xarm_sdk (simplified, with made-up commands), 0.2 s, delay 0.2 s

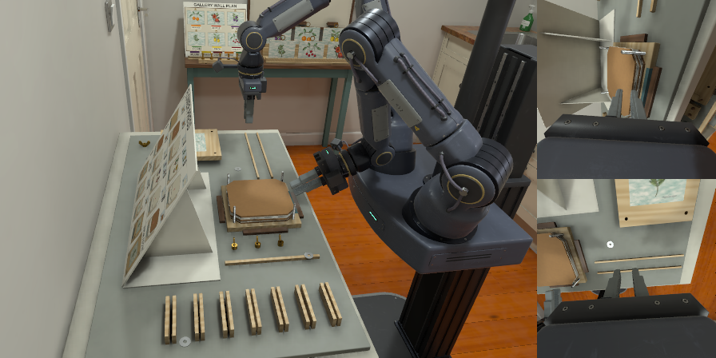R 443 -277 158, -1 0 -100, -1 -100 0, 20. L 353 -36 69, 88 -1 -47, -47 1 -88, 14. Base. Camera 635 825 656, -20 -82 -53, -98 19 7
right.set_servo_cartesian([443.3, -277.0, 157.8, -179.9, 0.3, -0.8])
right.set_gripper_position(156)
left.set_servo_cartesian([353.4, -36.1, 69.2, -118.2, 0.0, -90.7])
left.set_gripper_position(107)
base.move(0.0, 0.0, 0.0)

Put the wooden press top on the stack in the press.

right.set_servo_cartesian([445.0, -276.5, 157.2, -180.0, 0.4, -0.8])
left.set_servo_cartesian([355.4, -35.2, 68.9, -118.3, 0.0, -90.7])
base.move(-8.8, -1.1, 0.0)
